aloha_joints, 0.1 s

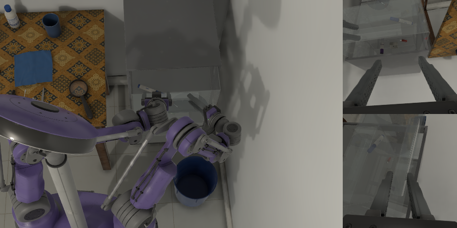R joints 43 37 149 79 87 -5, 437 -334 186, 66 68 -30, 22 21 95, 28. L joints -58 11 110 -49 70 75, 377 -201 322, 68 8 -73, -12 99 0, 75. Torso joints 264. Camera -385 -280 1875, 41 1 -91, 10 -99 4
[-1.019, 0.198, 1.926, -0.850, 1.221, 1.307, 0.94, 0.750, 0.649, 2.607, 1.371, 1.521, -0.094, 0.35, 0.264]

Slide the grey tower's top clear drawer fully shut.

[-1.018, 0.198, 1.926, -0.850, 1.222, 1.307, 0.94, 0.675, 0.670, 2.528, 1.364, 1.445, -0.087, 0.18, 0.265]
